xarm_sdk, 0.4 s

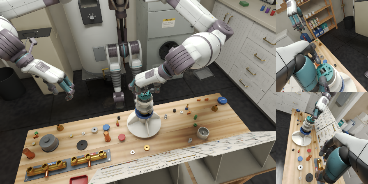R 527 -354 334, 0 1 -100, 53 85 1, 49, tips 21 23 153, 34 93 155, 9 93 155. L 559 6 276, -14 0 -99, 17 99 -2, 27, tips 24 -25 134, 25 -90 136, 9 -56 78. Camera 1079 -138 835, -68 15 -72, 23 97 -2
right.set_servo_cartesian([527.4, -353.7, 333.8, 179.5, -0.3, 148.2])
right.set_gripper_position(351)
right.move_thumb(21.4, 23.3, 153.1)
right.move_index(34.0, 92.7, 154.9)
right.move_middle(8.9, 92.9, 154.7)
left.set_servo_cartesian([559.3, 6.0, 276.2, -178.8, -8.2, 170.2])
left.set_gripper_position(195)
left.move_thumb(24.1, -25.2, 134.0)
left.move_index(24.7, -89.9, 135.5)
left.move_middle(8.5, -55.9, 78.4)

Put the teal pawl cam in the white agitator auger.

right.set_servo_cartesian([527.3, -353.4, 334.0, 179.4, -0.4, 148.3])
right.set_gripper_position(354)
right.move_thumb(21.1, 22.8, 153.1)
right.move_index(34.0, 92.6, 154.9)
right.move_middle(8.9, 93.2, 154.7)
left.set_servo_cartesian([559.6, 6.8, 267.2, -178.8, -8.1, 170.2])
left.set_gripper_position(88)
left.move_thumb(24.4, -31.1, 132.1)
left.move_index(25.8, -82.9, 133.5)
left.move_middle(8.5, -55.9, 78.3)
